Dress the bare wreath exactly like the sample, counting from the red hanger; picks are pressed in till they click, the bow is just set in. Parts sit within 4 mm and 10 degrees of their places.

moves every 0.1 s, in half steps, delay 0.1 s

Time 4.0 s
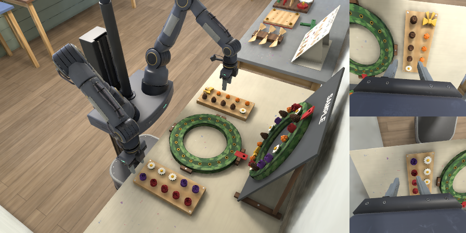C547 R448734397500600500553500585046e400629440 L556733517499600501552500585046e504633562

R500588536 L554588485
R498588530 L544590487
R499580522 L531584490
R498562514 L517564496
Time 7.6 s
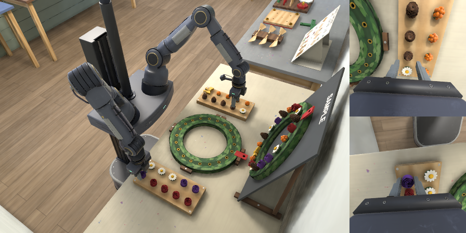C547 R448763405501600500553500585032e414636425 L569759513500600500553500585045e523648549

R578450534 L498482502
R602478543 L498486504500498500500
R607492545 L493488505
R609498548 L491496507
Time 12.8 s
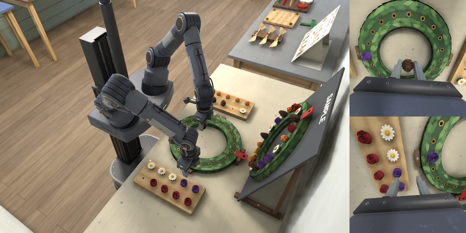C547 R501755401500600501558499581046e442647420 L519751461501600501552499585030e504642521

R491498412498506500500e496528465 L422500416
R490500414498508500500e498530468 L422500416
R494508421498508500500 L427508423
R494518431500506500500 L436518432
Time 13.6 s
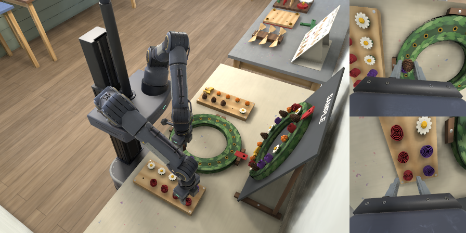C547 R498760374500600500564500576046e442658409 L494757435501600501552499585030e492652499

R500498502
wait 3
R500496504 L500498504
L501498506
hold
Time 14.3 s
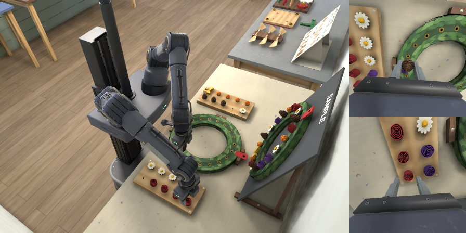C547 R498760374500600500565500576046e442659409 L495757435501600501553499585030e492652498

R500498504
hold
hold
R502516502 L498522502
R501532504 L498542502
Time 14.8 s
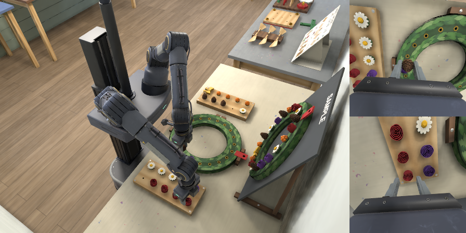C547 R498760374500600500565500576046e442658409 L495757436501600501553499585030e492652499

R502542502 L500546502
R500538502 L502534502
R500526502 L500530504
R498514504500500500474 L498530504
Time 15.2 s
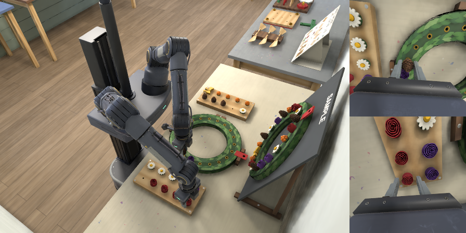C547 R499768374500600500564500576046e444662407 L495765435501600501553499585030e492656495

L498524502
R498500502 L500520502
L500514502
L500518502
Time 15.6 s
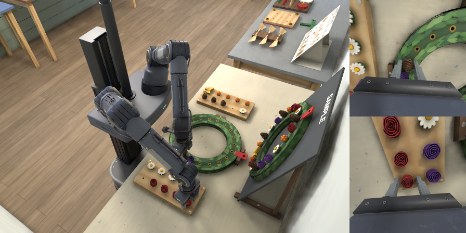C547 R499770374501600500564500576046e445663407 L495770436501600501553499585030e492658493

hold
hold
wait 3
L500508504
L500502504498498502515
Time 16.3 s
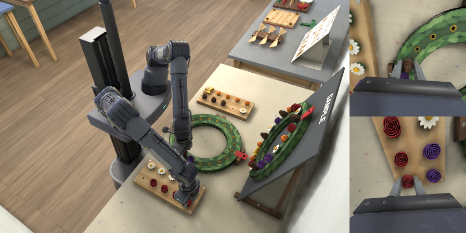C547 R499770374500600500564500576032e445664406 L495770436501600501553499585030e492659493

L500500504
R500496504 L500498504500500500500
R498486504 L500496502
R498468504 L498492502
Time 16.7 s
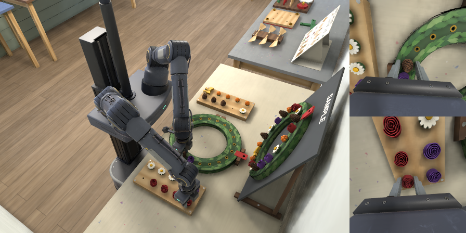C547 R499770374500600500565500576032e445664407 L495771436500600501552499585045e493659493

R500440502 L498478502
R503424508 L498464504
R516424530 L503438508
R531440560 L507424521500500500496
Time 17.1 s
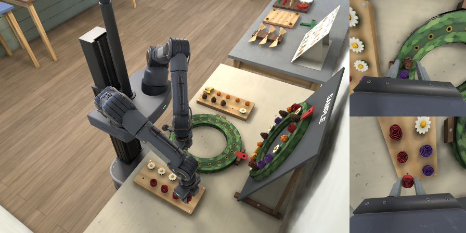C547 R499758375501600500565500576032e442658409 L495765436500600500552499585045e492656495

R544464582 L526438554500506500500
R550484589 L540468585500510500500
R553496593 L552486605500516500500
R551500593 L550494605500520500500
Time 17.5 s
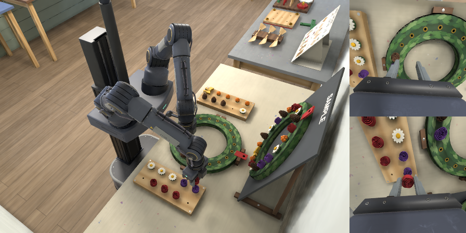C547 R509751391500600500564500576032e445652416 L501755448500600500556500583043e495646506

R549500593 L552498605500520500500
R551498593e539504529 L551500607502520500500
R551498593e539506529 L551500607502522500500
R551500593 L550500605500522500500
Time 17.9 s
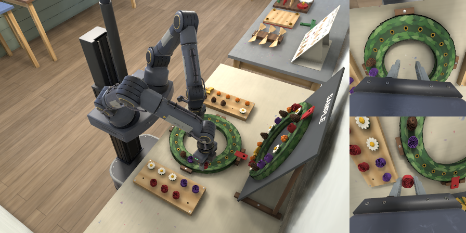C547 R520751410500600500565500576032e453651423 L512755470500600500568500573041e502640522

R551498593 L550498605500520500500
R551498593 L549498607500520500500
R549498591 L548500605502522500500
R551498591 L550500605502522498500
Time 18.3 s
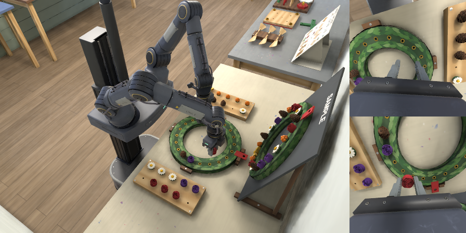C547 R531751428500600500565500576032e462653430 L523755491500600499578501562041e507637538

R551498591 L552498605500520498500
R551500591 L552498605500520500500
R551500593 L549500607500522500500
R551498593 L549500607502522500500
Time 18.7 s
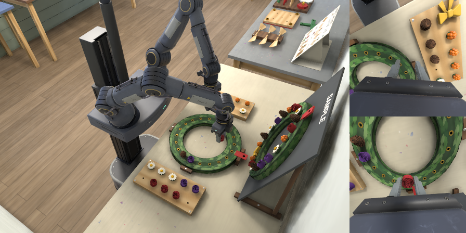C547 R542751447500600500565500576032e471656440 L534755513500600499587500549041e508635554

R547498590 L548498603502522498500
R548500588 L548500601500520498500
R546510584 L547506596500522500500
R540520569 L540514584500520500500
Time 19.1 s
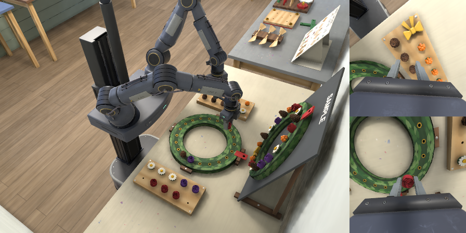C547 R553751466500600500565500576032e480662452 L544755534500600499594500535041e507635567

R525528545 L527522556502518498500
R511526524 L514524530502514498500
R501514506 L501516510
L498504502500502500500
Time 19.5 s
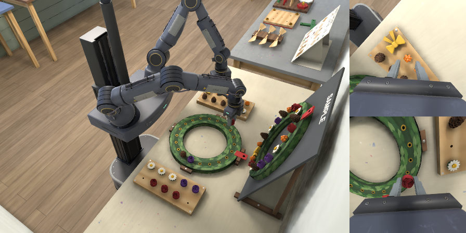C547 R558757475500600500565500576032e486669460 L550760545500600500597500524041e510638571

hold
R498498500
hold
L498498500
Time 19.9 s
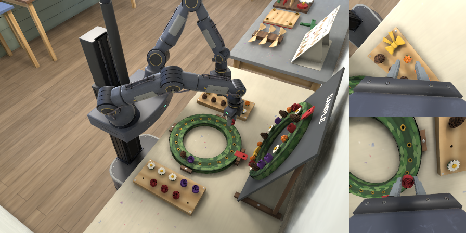C547 R558757475500600500565500576032e486670460 L550760545500600500597500524041e511638571

R496500498
R495500495
hold
hold
R498498500
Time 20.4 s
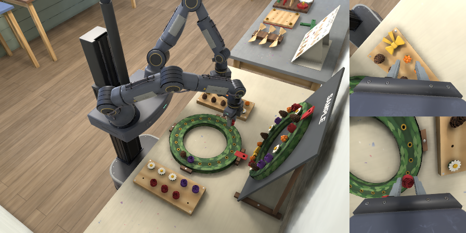C547 R558757474500600500564500576032e486670459 L550760545500600500597500524041e511638571

hold
R498510500 L498508498
R498530500e509522493 L498524498
R498542500 L498538498
R498538500 L498540498
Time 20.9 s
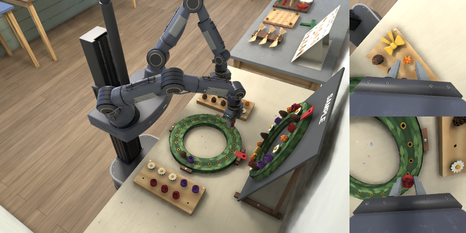C547 R558762474500600500564500576032e487671459 L550763545500600500597500524041e513640571

R496532500 L496532500
R496530498 L496520500
R496528500 L498508500500500498474
R498524500
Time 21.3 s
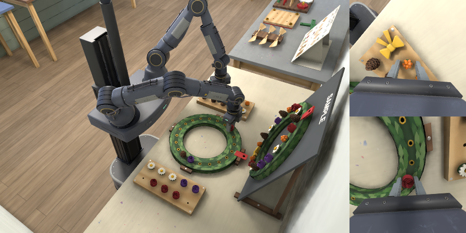C547 R558769474500600500565500576032e488675459 L550770544500600500597500524041e518643569

R498516500
R498518500
hold
R498518500
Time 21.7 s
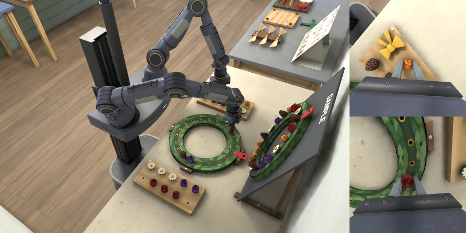C547 R558770474501600500565500576032e489677459 L550770544500600500597500524026e518643568

hold
hold
hold
hold
R496508500 L498488500
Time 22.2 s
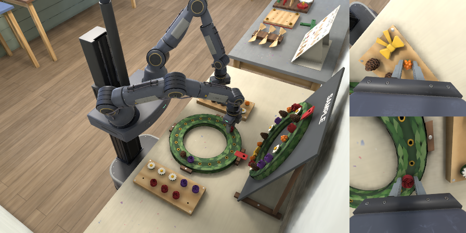C547 R558770474500600500565500576032e489677459 L550770544500600500597500524026e518643568

R496502500500500500515 L498472500
R496500500 L496448500
R498498500 L494430497
R498496500 L484428484
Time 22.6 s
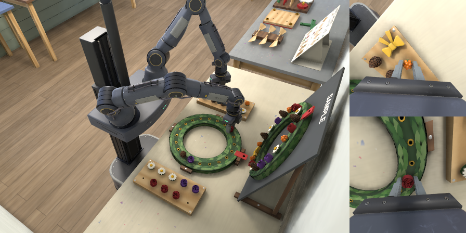C547 R558770474500600500565500576032e489677459 L550764545500600500597500524026e514641570

R498490500 L472436468
R496478500 L456458448
R496464500 L446478435
R493440493 L440494430
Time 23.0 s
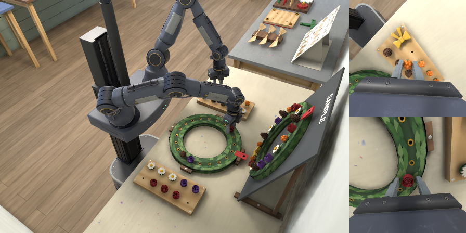C547 R558769474500600500565500576047e488676459 L545752539501600500597499524026e504634571

R482426482 L440498430
R459438453 L438498428
R437466424500498500500 L438498428
R427488408500496500500 L440500428e512502467
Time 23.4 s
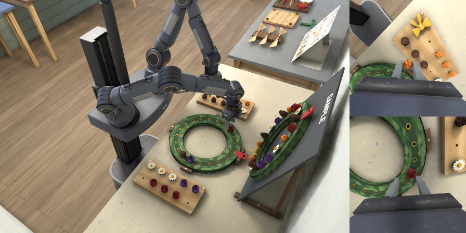C547 R554756470501600500565500576047e483666455 L533751524501600500597499524026e503633566

R423496404500494500500 L440500428
R427500408500494502500 L442498430
R425500406500496502500 L440498430
R425498408500496500500e443476439 L440498430
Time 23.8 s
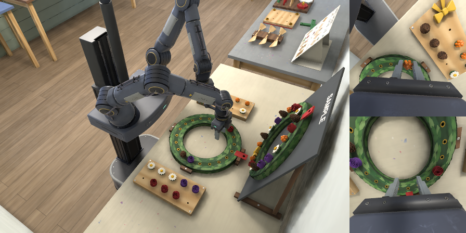C547 R539755451501600500562500579047e472656442 L521751510501600500597499524026e505633558

R423498408500494500500 L440500430
R425498408500494500500 L440500430
R425498408500496502500 L440500430
R427498408500496502500 L442498430
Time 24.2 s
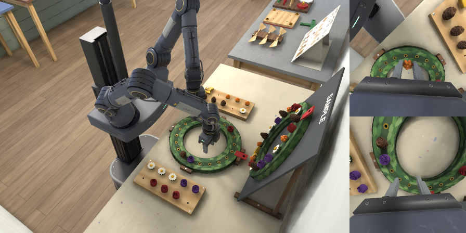C547 R523755432501600500559499581047e459650431 L508751495501600500597499524026e504634546

R427500408500494500500 L442498430
R425500408500494500500 L442498430
R426500410500494500500 L442502432
R430506415 L447512437
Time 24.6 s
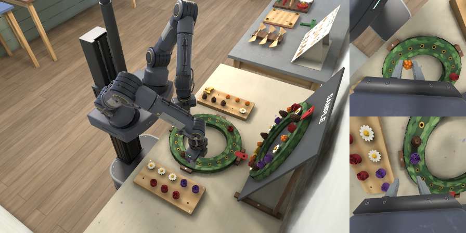C547 R508755413501600500556499583047e447648423 L497751480501600500597499524026e502635534

R439514426500496500500 L454524446
R460520451500496502500 L472528468
R477524473498496502500 L486526486
R491516491 L494514497
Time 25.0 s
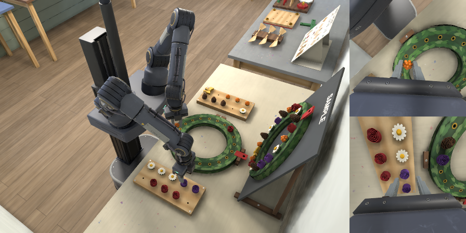C547 R496758397500600501553499585047e439648417 L487755469501600500597499524026e499639521

hold
R498498502500500500500
hold
hold
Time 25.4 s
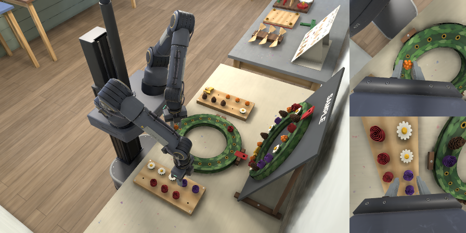C547 R494760396500600500552500585047e439649416 L486757469501600500597499524026e498640519

hold
hold
R501498504
R501498506 L500500502
hold
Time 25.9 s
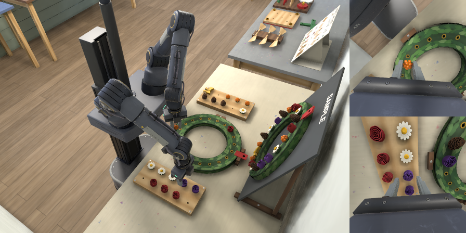C547 R495760396500600500552500585047e439649416 L487757469501600500597499524026e498640519

hold
hold
R500514502 L500520502
R500532502 L500540502
R500542502 L500544502
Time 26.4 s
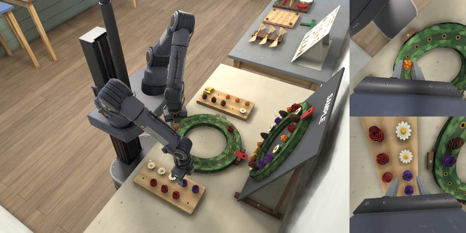C547 R495761397500600500552500585047e440650416 L487759469501600500597499524026e499640518

R500538502 L500536502
R500524502 L498530502
R500514502500500500474 L500530502
L500524502
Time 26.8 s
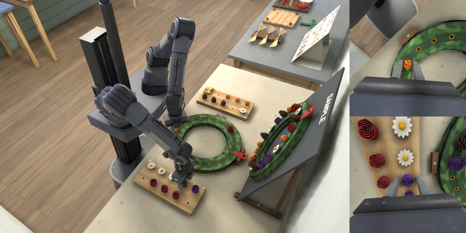C547 R495769396500600500552500585047e443653414 L487767469500600500597500524026e499644512

L500518502
L500512502
L500514502
hold
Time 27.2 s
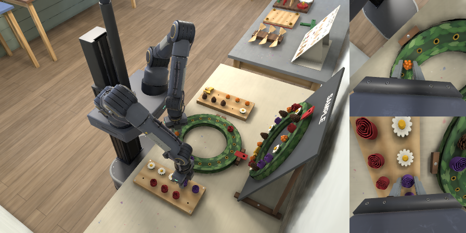C547 R495770396500600500552500585032e444654413 L487770469501600500597499524026e499646510

L500512502
hold
hold
R498492502 L500506502
R498486502 L500500502500500500515
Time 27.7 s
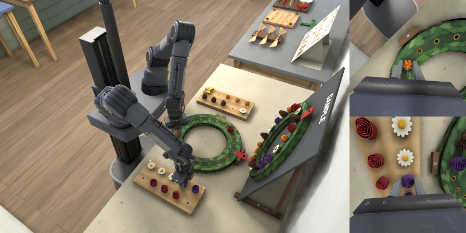C547 R495770396500600500552500585032e444654413 L487771469501600500597499524026e499646509

R498474504
R500464504 L500498502
R500458504 L500496502
R500456504500500500500e479484504 L498490502
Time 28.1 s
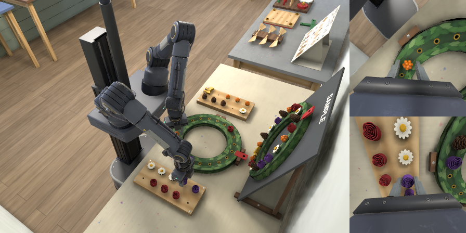C547 R495764396500600500552500585032e441652415 L487771469500600500597500524041e499646510

R500456504 L498480504
R501456504 L500466504
R508462515 L503442506
R515470526 L510426513500500500504
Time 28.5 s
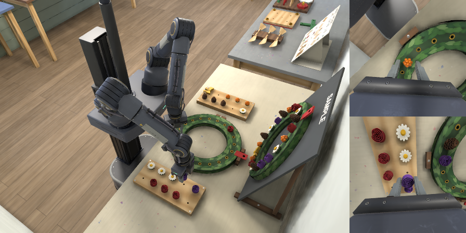C547 R495755397500600500552500585032e437648416 L487765469501600500597499524041e498644512

R520478533 L533438540500494500500
R522486533 L556466567500486500500
R526492535 L570486585500476500500
R526496537 L572496587500472500500
